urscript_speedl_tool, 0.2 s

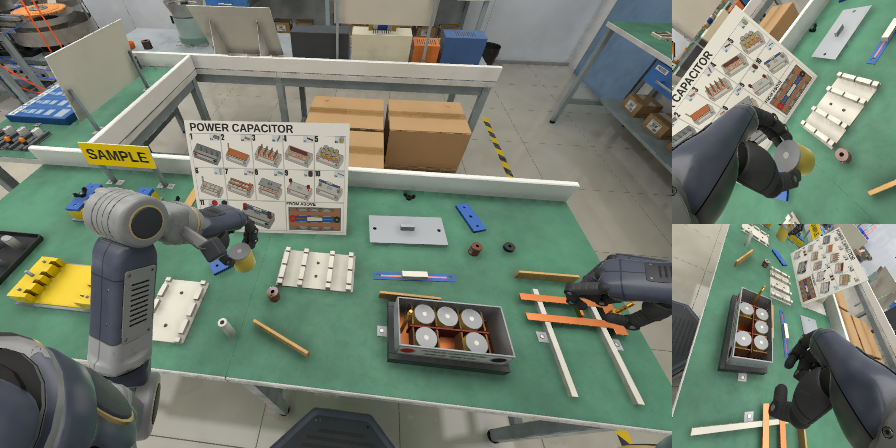R 407 439 180, 0 100 0, -86 0 51, 13, tips 17 27 106, 17 66 108, 6 44 74, -10 40 66, -22 40 59. L -196 475 326, -1 100 -1, -48 -1 -88, 37, tips 15 -20 124, 24 -71 125, 7 -71 125, -10 -43 56, -22 -42 51. Base. Head 6 50. Camera 647, 0 77 64, 100 0 0

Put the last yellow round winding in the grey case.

speedl(in_tool([0.000, 0.000, 0.000, 0.00, 0.00, 0.00]), a=5) # right
rq_move(221) # right
set_thumb([0.000, 0.000, 0.000]) # right
set_index([0.000, 0.000, 0.000]) # right
set_middle([0.000, 0.000, 0.000]) # right
set_ring([0.000, 0.000, 0.000]) # right
set_little([0.000, 0.000, 0.000]) # right
speedl(in_tool([0.273, -0.053, -0.053, 0.00, 0.00, 0.71]), a=5) # left
rq_move(197) # left
set_thumb([0.000, 0.000, 0.000]) # left
set_index([0.000, 0.000, 0.000]) # left
set_middle([0.000, 0.000, 0.000]) # left
set_ring([0.000, 0.000, 0.000]) # left
set_little([0.000, 0.000, 0.000]) # left
set_base([0.000, 0.000, 0.00])
set_head([0.00, 0.00])
